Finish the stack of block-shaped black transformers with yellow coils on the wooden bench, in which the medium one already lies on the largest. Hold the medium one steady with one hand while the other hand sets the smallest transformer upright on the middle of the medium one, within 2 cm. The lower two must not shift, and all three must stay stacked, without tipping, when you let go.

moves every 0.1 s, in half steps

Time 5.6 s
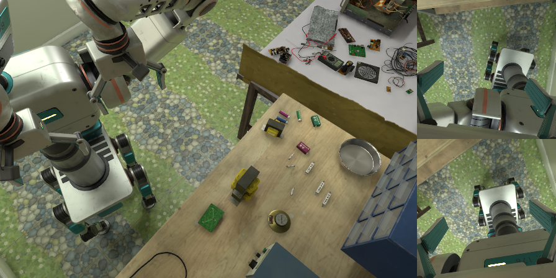C561 R410649315500600500414500449144e340602272 L456636356500600500414500449144e495607421

hold
R500506498 L500506498
R502520496502500500500e506520490 L502518496502500500500e508520490
R502538494e511540483 L504538494e517544479
R504558494504500502500e517562473 L506556492504500502500e528568467
R504572492e522572467 L506572490e538586458
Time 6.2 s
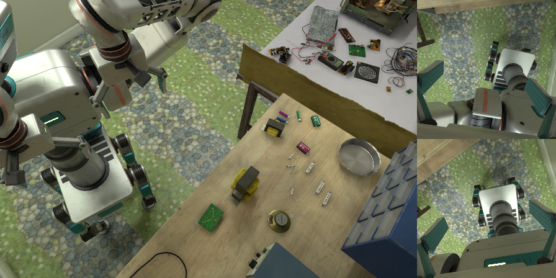C561 R410654314500600501414500449144e341607269 L456641355500600501414500449144e498613419

R504572496e524572467 L502570494e540588454
R502566498e524568467 L500566498e540588452
R500558500e523564471 L500558500e536582454
R500556500e526564469 L502558498e536580452
R502554498502500502500e526562469 L500552500e532574452
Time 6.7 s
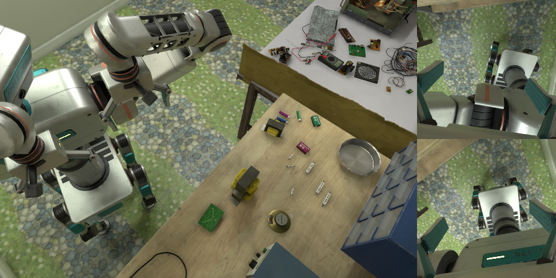C561 R411667314499600502414500449144e346621262 L457654355499600501414500449144e506630409

R506562490506500504500e528570463 L498548500e530570451
R511574479512500507500e530586451 L500552496504500502500e531572447
R515578473514500509500e535594446 L507556484508500504500e529570447
R513564475512500507500e528580455 L511548481e522556457
L509526486506500504500
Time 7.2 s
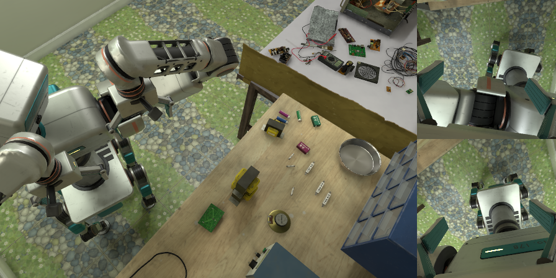C561 R413682310495599509414500449144e353638253 L458665352498600504414500448144e512644399

hold
hold
hold
R504506494502500502500
hold
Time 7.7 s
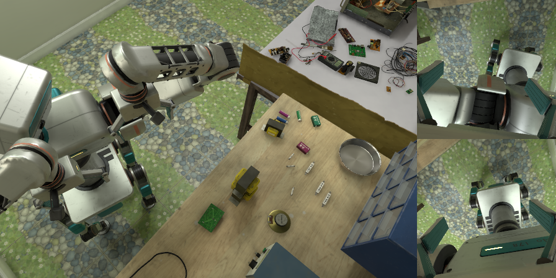C561 R413683309495599509414500449144e353640252 L458666352497600505414499449144e512646398

R500498502 L498500502
R506502502502500496500 L502502502494498500500
R518508499504502492500 L510508499490494500500
R536514498507502486500 L524514501480488501500
R552516499507504480500 L538518506472480503500
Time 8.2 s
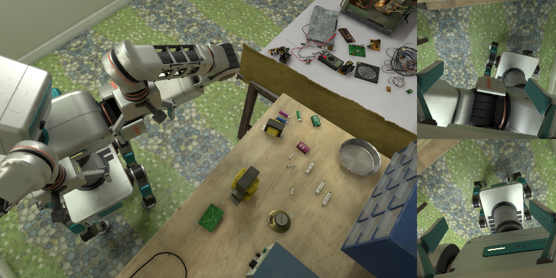C561 R415683310498599511414504449144e354641251 L459667352497600500416497446144e513648400

R564520499509504474500 L552524511466472506500
R572522500511506471460 L564530511464468508500
R574522498514506469460 L570532511464464508500e518608583
R574520498514506469460 L573534514467462510500e508610586
R574522500512506469460 L577536518471460513500e500610584
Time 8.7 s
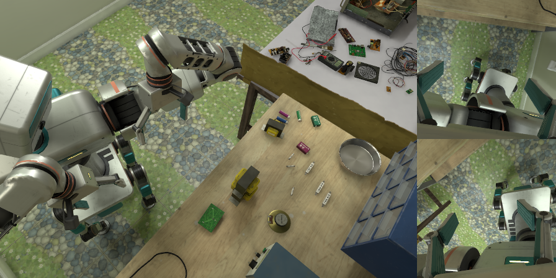C561 R429688309517597518415524454104e356650247 L471672355495596474430478432144e517667416

R576522498512504469460 L581538518473458515460e487608593
R576522500512504469460 L587538518477456515460
R574522500512504469460 L589538520481454517460
R574522500512506469460 L593540523485454519477
R574522498512506467500 L595540523489454521500
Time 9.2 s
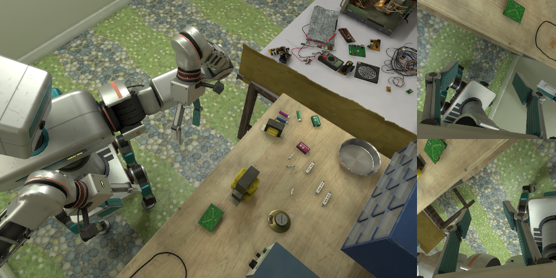C561 R444692309538589525421545459063e359662242 L489680359494590457456459420104e512687435

R574520498514506467500 L597542525493454522500e448552576
R574520498514506469500 L597540525497454522500e451534566
R574520498514506469500 L597540527501452522500e455522556
R574522500512506469500 L597538529505452520500
R574522500512506469500 L597536529509452520500
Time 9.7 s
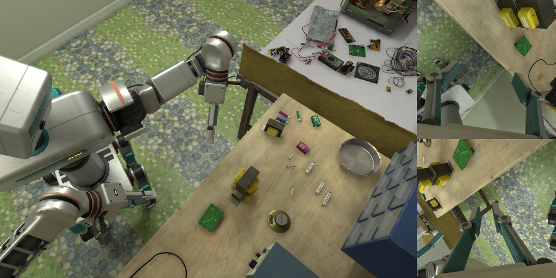C561 R460696309557576531431565467022e361676239 L509688364494588453491453412102e502695448

R574522500512506469500 L595534529511454521500
R574520500512506469500 L593532529513454519500
R574522500512506467500 L593532531517454517500e492470510
R574522500512506467500 L591530531519454515500e494462508
R572522500512504467500 L589528530521454515500e498456502
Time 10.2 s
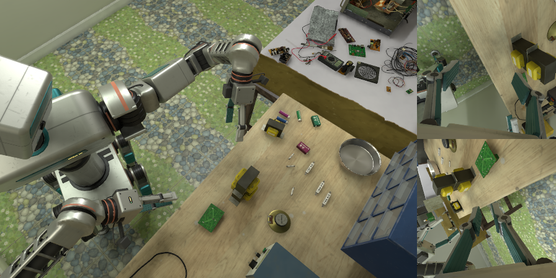C561 R475700309573559534446581476022e364691240 L527694370495592460526463411102e500691451

R572520502512504469500 L587526530521454513500e506456490
R574520500512506469500 L587524530523454511500e511458485
R574522500514506469500 L585524530523454511500e513456481
R572522502514506469500 L584522532526454509500e515454477
R572522502512506469500 L582522534526454507500e515452475
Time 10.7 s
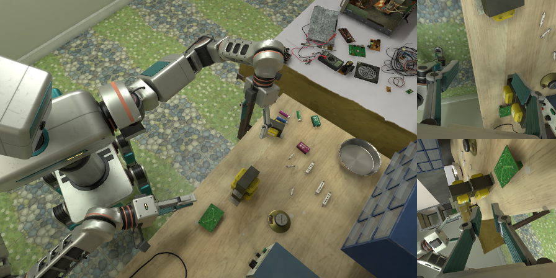C561 R490705309585539535464592485022e367709244 L545699377496596474557480420102e502682448

R572522504512506469500 L582520532526454505500e518450469
R570522502512506469500 L581520530526456503500e518454467
R568522503512506469500 L579520530526458501500e518454463
R564520503511506471500 L575518528524460499500e518458463
R560520507511506473500 L571516528522462499500e516460463
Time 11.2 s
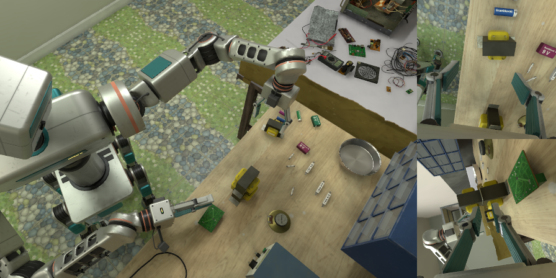C561 R504709310592517535484598493022e371725255 L561703383498600491579496439102e505673441

R548516506509506476500 L557512523518468497500e514468469
R536514506507504482500 L543510518514476497500e511476475
R520510503 L526506509508486496500e507484484
hold
hold
